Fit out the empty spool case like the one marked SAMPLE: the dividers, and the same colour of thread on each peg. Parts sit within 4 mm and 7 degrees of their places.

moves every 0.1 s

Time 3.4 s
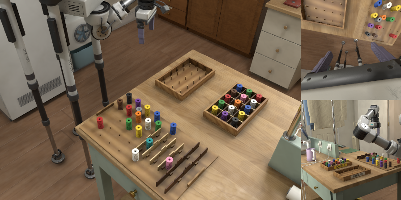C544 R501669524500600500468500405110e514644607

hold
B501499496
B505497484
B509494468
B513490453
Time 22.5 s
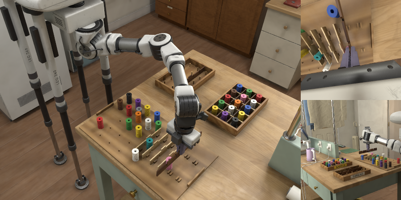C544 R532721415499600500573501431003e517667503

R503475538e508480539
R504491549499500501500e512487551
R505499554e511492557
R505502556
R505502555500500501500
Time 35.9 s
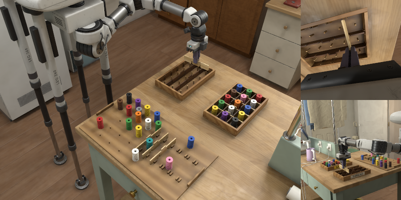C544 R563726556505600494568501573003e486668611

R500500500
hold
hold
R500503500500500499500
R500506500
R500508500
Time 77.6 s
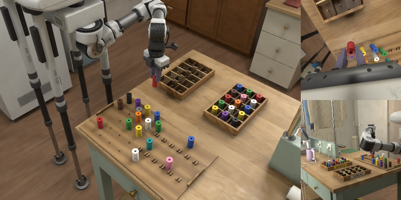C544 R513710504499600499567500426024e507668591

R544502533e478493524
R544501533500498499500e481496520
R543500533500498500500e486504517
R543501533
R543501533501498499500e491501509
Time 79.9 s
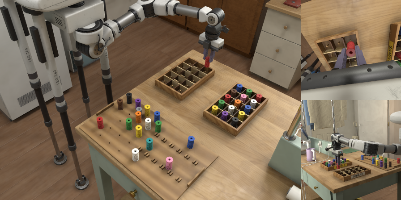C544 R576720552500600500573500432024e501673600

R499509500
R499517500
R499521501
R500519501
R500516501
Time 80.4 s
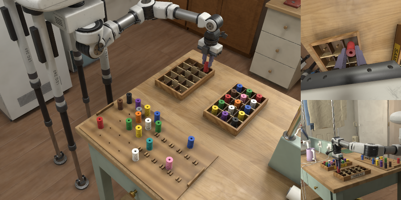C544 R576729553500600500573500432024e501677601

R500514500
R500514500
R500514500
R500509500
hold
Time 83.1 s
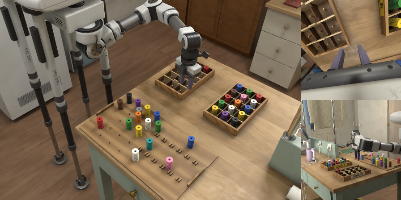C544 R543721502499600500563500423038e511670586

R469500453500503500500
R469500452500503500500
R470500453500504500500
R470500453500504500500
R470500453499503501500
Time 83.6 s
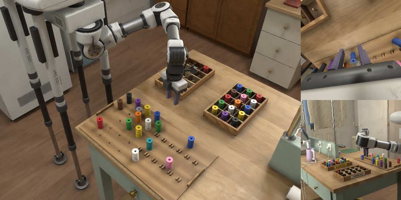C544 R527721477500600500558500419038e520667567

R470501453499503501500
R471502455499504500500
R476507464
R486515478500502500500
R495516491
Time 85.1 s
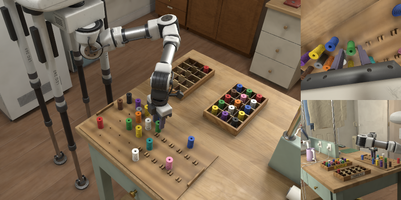C544 R513734457499600500554500416038e525671546

hold
hold
R500499500500500500462
hold
R500500500
hold
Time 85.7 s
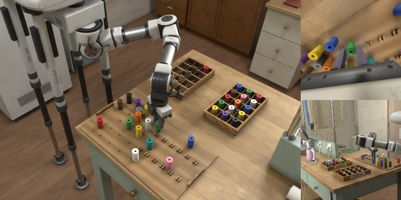C544 R513734457499600500554500416024e525671546

hold
hold
R500495500
R500484500
R500470500
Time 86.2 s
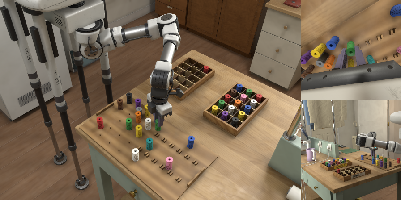C544 R513730457499600500554500416023e525670546

R500458500
R504454506500499500500
R509457517
R516469531500498500500
R522485543500497500500
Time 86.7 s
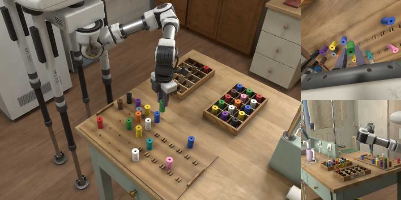C544 R518710466500600499556500417023e521661554

R525497550500496500500
R526501552500496500500
R526501552501496500500
R526502552501497500500
R526502551501497500500
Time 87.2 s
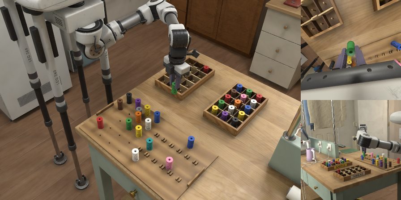C544 R532710494499600499561500421023e514665579

R526501551500496500500
R526501552500496500500
R526501552501496500500
R526501551501496500500
R526501551501497500500e478497524
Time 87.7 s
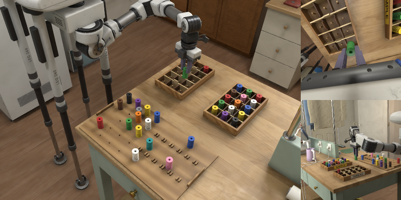C544 R546711521499600499566500425023e503669596

R526501552500497499500e476489521
R526501552500496499500e479493518
R526501552500496500500
R527501551501496500500
R526505550501496499500
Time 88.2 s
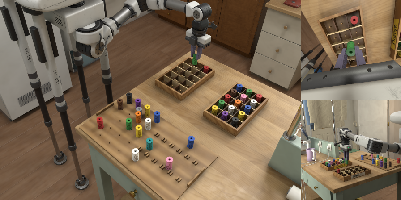C544 R560711548499600500571500430023e494668606

R523511547501497499500
R518517536500498500500
R510522519
R504519507
R500510501
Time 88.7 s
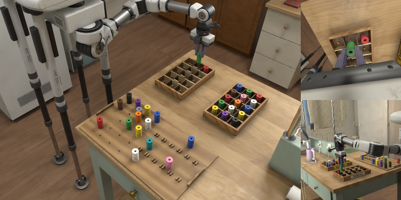C544 R566720561499600499573500432023e492674609

hold
hold
hold
R501508500
R501517501501499500500
R500521500
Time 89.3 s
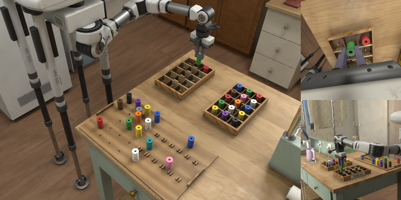C544 R567724561499600500573500432023e492675609

R500519500
R500516500
R499514500
R500514500
R500513501
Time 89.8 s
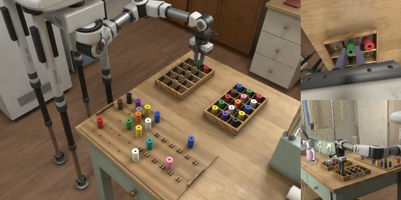C544 R566732561499600500574501432023e492679610

R500508500
R500503500
hold
hold
R500501500500500500512
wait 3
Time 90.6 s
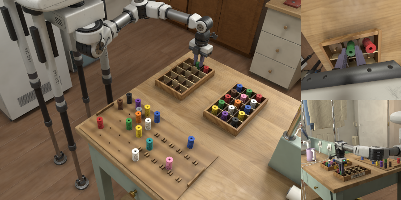C544 R566734561500600500574501432023e492680610

hold
hold
R500494500
R500484500
R497474494500500500503
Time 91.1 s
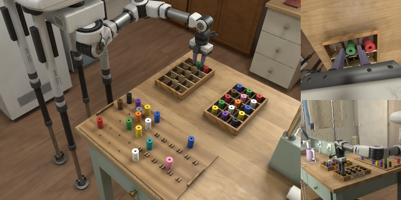C544 R566732561500600500574501432035e491679610

R491467484
R483472471
R476485459
R472497452
R471500450
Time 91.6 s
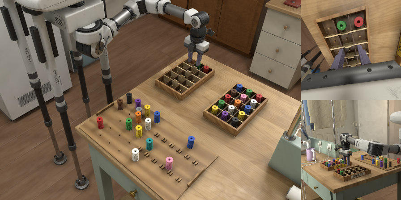C544 R557721545500600501574501432038e493672607

R470501450
R470500450
R471500450
R471500450
R471500450
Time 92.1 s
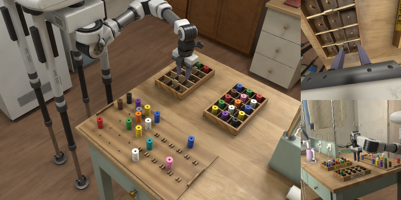C544 R541721518500600501574501432038e502669598

R470500450
R470500450
R471500451499500500500
R471500451
R471500450
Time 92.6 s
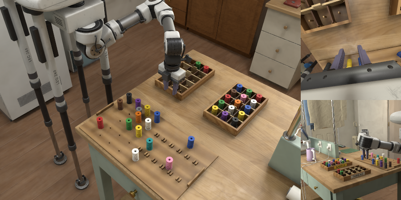C544 R525721492500600500574500432038e513665581

R471501450
R472502452
R477507462
R486515477
R494516490
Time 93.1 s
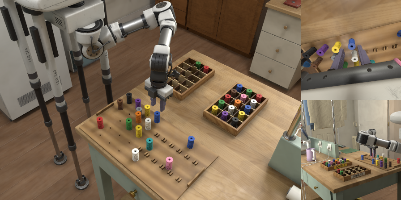C544 R512724471500600501574500432038e520663560

hold
hold
R500500500
hold
R501504501
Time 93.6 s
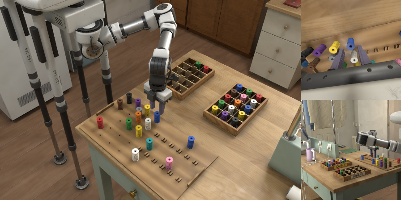C544 R512727470500600500574500432038e521664559

R501511502499500500500
R501517502
R501518501
R500514500
hold
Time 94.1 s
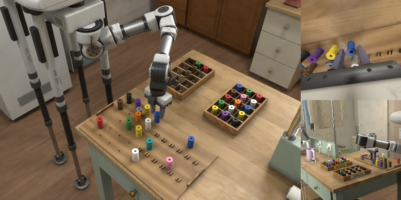C544 R512734471500600499574500432038e522668560

hold
R501500500
R501500500500500500462
hold
hold
hold
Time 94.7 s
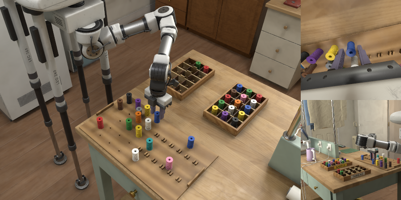C544 R512734471500600499574500432031e522668560

hold
hold
R500495500
R500486500
R500473500
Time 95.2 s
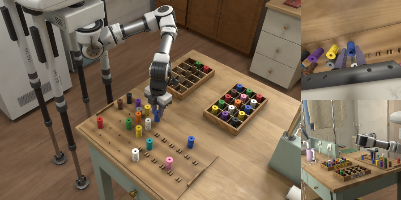C544 R512732470500600499574500432025e521667560

R500461500
R502455504
R506456513
R512467527
R517483540
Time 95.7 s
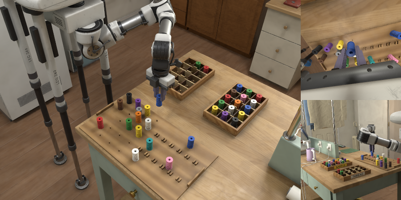C544 R515711476500600499574499432025e517659567

R521495548
R522500550
R522501550
R522501550501500501500
R523501550
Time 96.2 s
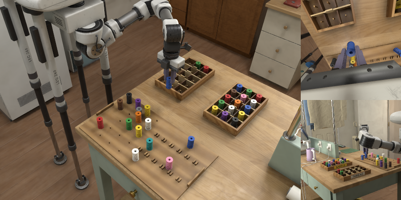C544 R527710502499600499574500432025e507664590

R523501550
R523501550
R522501550
R522502550e473498524
R522502550e471489521
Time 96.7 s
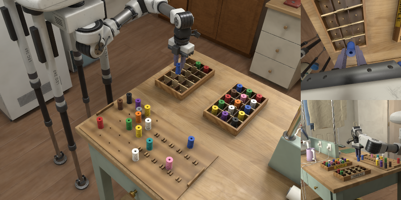C544 R539711529499600499574500432025e494669605

R523500550e475494518
R523500550
R523501550
R522502550501500499500
R521505548
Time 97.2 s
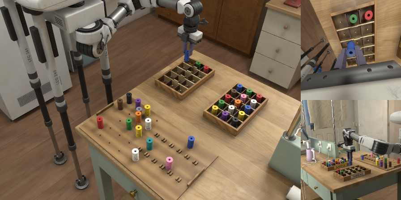C544 R551711555499600499574500432025e484669613

R519512544
R515518533
R508522518
R503517506
R500509501
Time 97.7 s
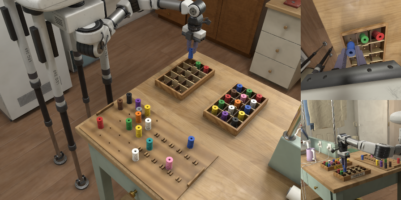C544 R557720570499600500574500432025e482675616

hold
hold
hold
R501508500
R501517501
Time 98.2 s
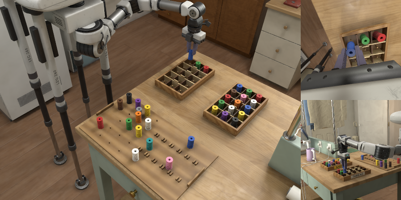C544 R557722570500600500574500432025e481676616

R500520501
R500518501
R500515501
R500514500
R500514500
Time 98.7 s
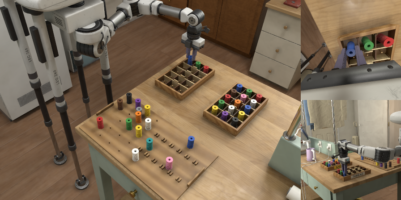C544 R557731570500600500574500432025e481680617

R500514500
R500508500
R500503500
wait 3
R500500500500501500510
hold
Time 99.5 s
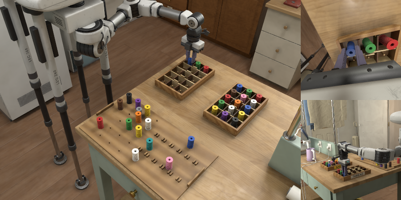C544 R557734570500600500573500432025e481682617

hold
hold
hold
hold
R500499500
R500490500
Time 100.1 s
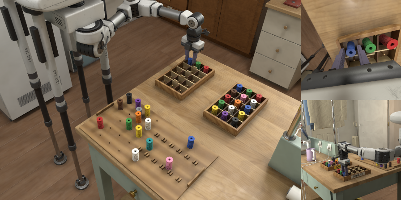C544 R557734570500600500573500432035e481682617

R499480499500500500503
R495471490
R491468480
R484478466
R478492456
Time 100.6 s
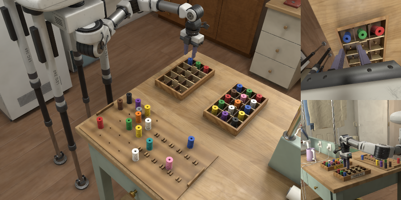C544 R553721562500600500573500432038e482675616

R476499451
R476500451
R476500451499499501500
R476500451
R476500450
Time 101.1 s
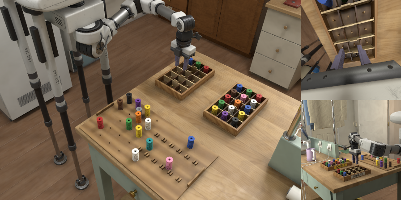C544 R540721536499600500574500432038e490672610

R476500450
R476500450
R476500451
R476500451500500500500
R475500451
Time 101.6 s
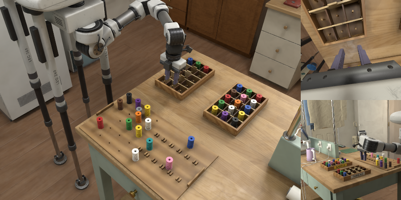C544 R528721510499600500574500432038e503668596

R476500451
R476500451
R476500451
R476500451
R476500451
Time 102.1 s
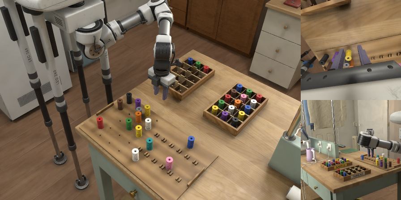C544 R515721484499600500574501432038e516663574

R476500451
R477501452
R478505456
R485511470
R493516485
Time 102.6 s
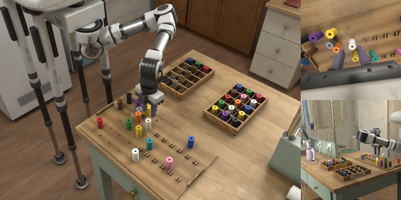C544 R503723461499600500574501432038e522661549

R498512495
hold
hold
hold
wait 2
R501500501
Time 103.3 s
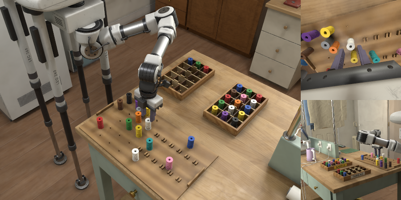C544 R503726460499600500574500432038e522662548

hold
hold
hold
R500508501
R501515501500499499500
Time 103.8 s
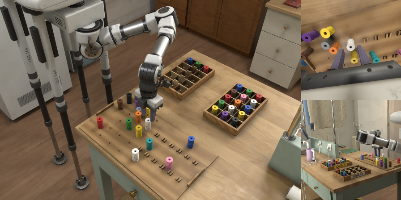C544 R503728460499600500573500432038e523663548

R501519501
R500517500500500500500
R500511500
R500504500
hold
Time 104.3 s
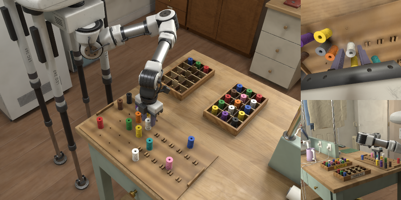C544 R503734460499600500574500433038e523666548

R500500500500500500462
R500500500
hold
hold
hold
hold
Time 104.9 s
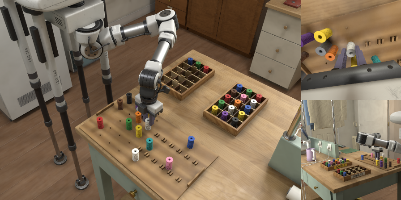C544 R503734460499600500574500433025e523666548

R500498500
R500489500
R500477500
R500464500
R501455502e496489504
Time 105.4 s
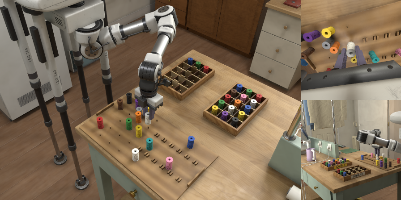C544 R503723461500600500574500433025e522662549

R508455511e498499514
R517462522e496500524
R527477534
R533492542
R535500546e487504546
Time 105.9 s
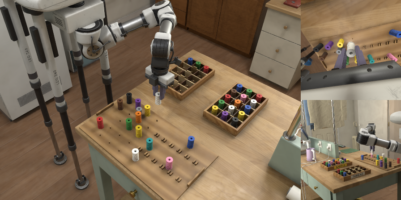C544 R515710476499600499574500433025e519662563

R535501546e484502544
R535501546e484505540
R535502545
R536502545
R536501546
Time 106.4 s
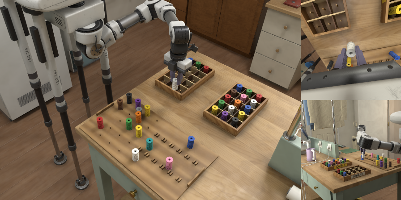C544 R534710500499600499574500433025e511666584

R535501546500501500500
R535501546
R535501546e486504519
R535501546e485498517
R536501546501500499500e488498513
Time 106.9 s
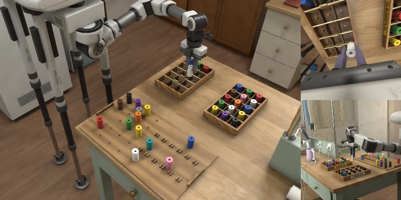C544 R553711525499600499573500432025e503669597

R535502545
R533508542
R529514538
R519520525
R509522511
